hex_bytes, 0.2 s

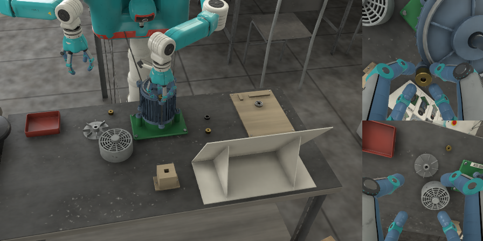R -336 817 1141, 0 100 1, 94 0 -33, 66, tips 0 -40 123, 39 0 123, 0 40 123, -40 0 123. L -39 896 1079, 0 100 0, -27 0 96, 30, tips 0 22 123, 22 0 123, 0 -21 123, -22 0 123. Base. Camera 1118, 2 69 73, 100 -4 0

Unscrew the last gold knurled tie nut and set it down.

80080080080080080079A8008008008008008008008008008008008007F880480B7FC7FAD4DC42800800800800800800800800800800800800800800800
